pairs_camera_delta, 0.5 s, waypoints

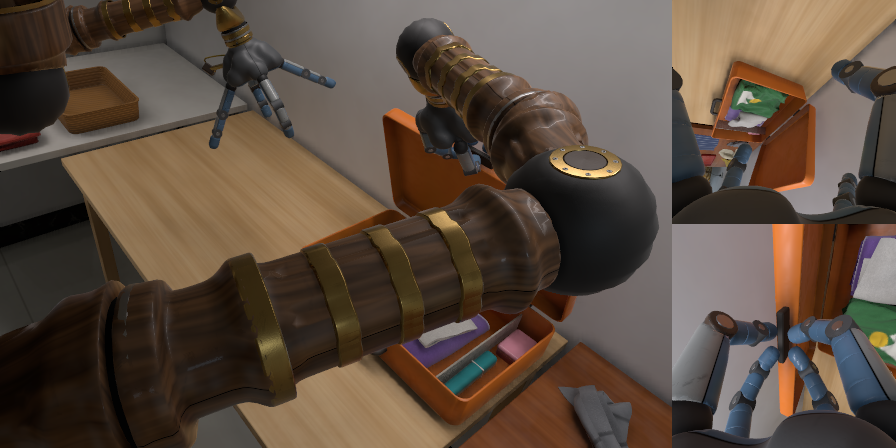R 250 -135 949, 45 38 81, -89 17 41, 27, tips 0 -25 175, 20 0 173, 0 22 173, -21 0 173. L -132 -231 1153, 34 77 53, -37 -41 83, 150, tips 0 85 179, 146 0 158, 0 -85 179, -146 0 157. Base. Camera 850, 8 -79 -61

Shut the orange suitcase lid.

R: position x=-15 y=+11 z=-7 rotation rx=+0.7 ry=+0.7 rz=-1.2 grip=-10 thumb thumb_x=+0 thumb_y=+4 thumb_z=-1 index index_x=-5 index_y=+0 index_z=-2 middle middle_x=+0 middle_y=-6 middle_z=-2 ring ring_x=+7 ring_y=+0 ring_z=-2 | L: position x=+0 y=+0 z=+0 grip=-1 thumb thumb_x=+0 thumb_y=+0 thumb_z=+0 index index_x=+0 index_y=+0 index_z=+0 middle middle_x=+0 middle_y=+0 middle_z=+0 ring ring_x=+1 ring_y=+0 ring_z=+0 | base forward=+0 left=+0 turn_left=+0.0
